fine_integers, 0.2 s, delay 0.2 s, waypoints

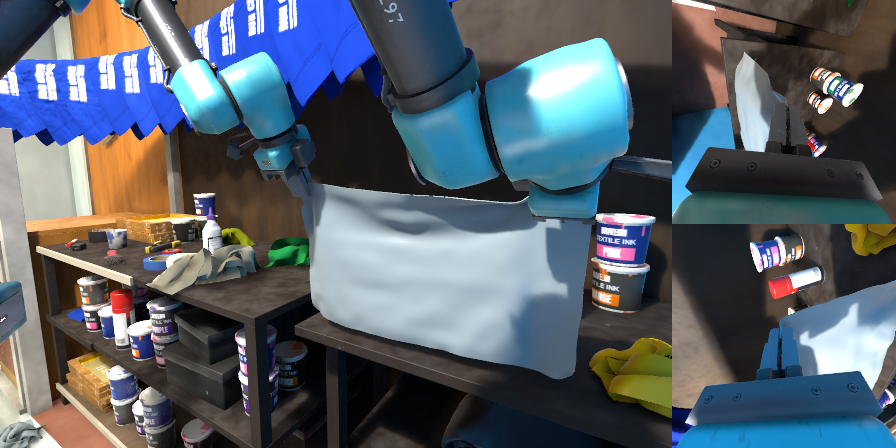R 845 -254 970, 82 44 -37, -33 -18 -93, 2. L 626 92 975, 46 32 -83, 70 44 56, 2. Camera 437 -517 999, 38 91 -14, 92 -39 -2
84505,-25436,97035,-17334,10335,-7011,203,62560,9236,97478,13358,24369,7678,201

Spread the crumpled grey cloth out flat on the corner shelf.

84255,-25622,96137,-17337,10342,-7008,0,62649,9266,96673,13363,24375,7666,0
